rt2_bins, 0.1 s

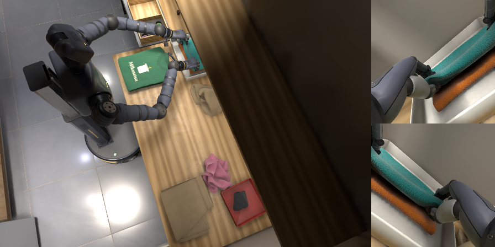R 714 -7 809, 40 1 -92, 92 3 40, 1, tips 19 42 123, 21 59 126, 5 57 125, -12 48 119, -27 52 109. L 743 187 811, 39 -13 -91, -87 28 -41, 1, tips 19 -41 124, 22 -60 127, 4 -56 125, -13 -51 122, -27 -52 109. Base. Camera 172 -705 2136, 21 25 -95, 88 -47 7

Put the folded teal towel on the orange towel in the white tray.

0 128 128 127 128 128 128 255 127 125 131 128 130 130 128 129 129 128 129 128 128 129 128 128 128 127 128 128 128 255 128 130 129 128 127 128 128 127 129 128 128 128 128 127 128 128 128 128
